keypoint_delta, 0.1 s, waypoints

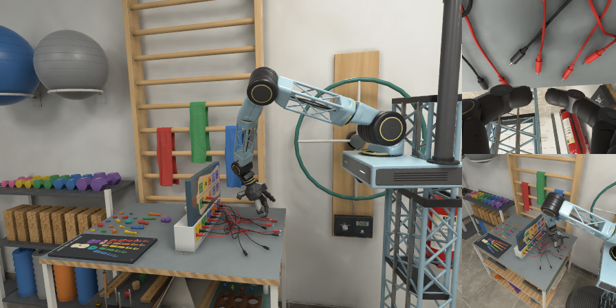R 162 525 1416, 42 91 -1, 24 -10 96, 15, tips 0 -21 158, 30 125 157, 0 18 160, -30 125 157. Camera 1394, -1 15 99, 100 4 0

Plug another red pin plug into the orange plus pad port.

R502509505497501498499500507t500500501i500499500m500501501r500500500
